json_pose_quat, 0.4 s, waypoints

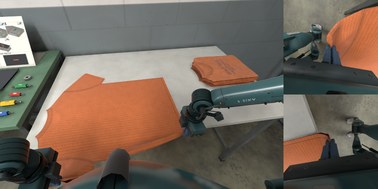R 357 -243 849, 0 1 -100, -100 1 0, 3. L 244 240 885, 0 -1 -100, 100 -1 0, 3. Base. Head -9 46. Camera 109 -12 1375, 69 -10 -72, -15 -99 0
{"right": {"position": [0.357, -0.243, 0.849], "rotation": [0.000, -0.704, 0.710, 0.003], "gripper": 0.003}, "left": {"position": [0.244, 0.240, 0.885], "rotation": [0.001, 0.709, 0.705, -0.004], "gripper": 0.003}, "base": [0.000, 0.000, 0.000], "head": [-0.150, 0.800]}

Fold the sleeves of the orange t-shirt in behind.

{"right": {"position": [0.368, -0.243, 0.863]}, "left": {"position": [0.270, 0.240, 0.923], "rotation": [0.000, 0.709, 0.705, -0.004], "gripper": 0.002}, "head": [-0.148, 0.802]}
